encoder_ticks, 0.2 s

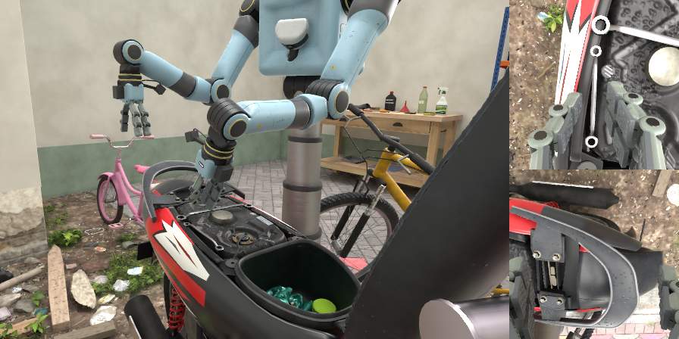R joints 29 0 86 0 -114 0, 515 -241 926, 0 0 -100, 0 -100 0, 104. L joints 26 -5 63 22 -88 92, 510 98 797, -1 -44 -90, -100 -1 2, 24. Torso joints 536. Camera 946 731 1057, -68 -70 -22, -72 69 3
2381,2048,3026,2048,746,2048,104,2343,1996,2764,2301,1045,3098,24,536

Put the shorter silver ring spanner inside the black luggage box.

2381,2048,3025,2048,746,2048,104,2345,1994,2747,2300,1061,3094,24,536
